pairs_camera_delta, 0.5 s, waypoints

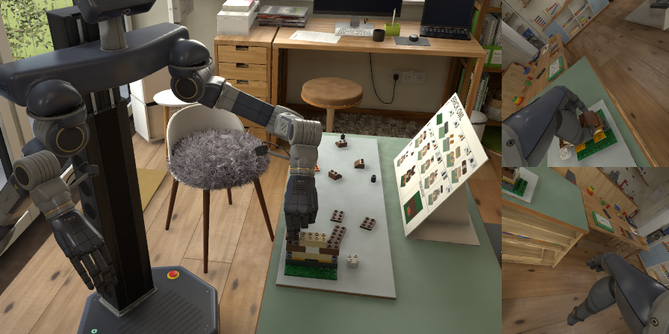R -331 215 1018, 0 86 52, 76 33 -55, 96, tips 15 -12 123, 21 106 124, 4 106 125, -13 107 122, -28 104 102. L 99 154 1161, 0 85 52, 13 -52 85, 16, tips 15 -25 124, 15 -66 125, 7 -45 63, -10 -43 56, -22 -42 51. Base. Camera 1601, 0 -86 -51

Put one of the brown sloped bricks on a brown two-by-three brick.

R: position x=+0 y=+0 z=+0 rotation rx=+0.0 ry=+0.4 rz=+0.2 | L: position x=+2 y=+8 z=+5 rotation rx=-0.1 ry=+0.5 rz=+0.2 grip=-14 thumb thumb_x=+1 thumb_y=-17 thumb_z=-5 index index_x=+3 index_y=+17 index_z=-5 middle middle_x=+0 middle_y=+0 middle_z=+0 ring ring_x=+0 ring_y=+1 ring_z=+0 little little_x=+0 little_y=+0 little_z=+0 | base forward=+0 left=+0 turn_left=-0.1
